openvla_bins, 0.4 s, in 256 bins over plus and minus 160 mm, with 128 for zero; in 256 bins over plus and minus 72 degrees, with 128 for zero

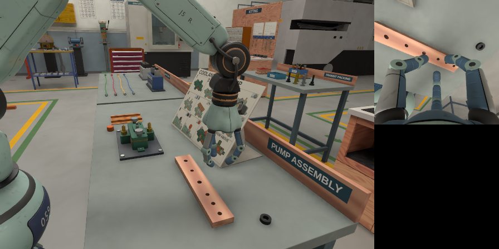R 81 87 570, -4 92 38, 27 38 -88, 39, tips 0 -27 147, 23 13 146, -24 14 147. Base. Camera 409, 2 -92 -38

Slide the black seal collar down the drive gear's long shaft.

183 157 86 128 124 126 69 128 128 128 128 128 128 128 128 128 128 128 128
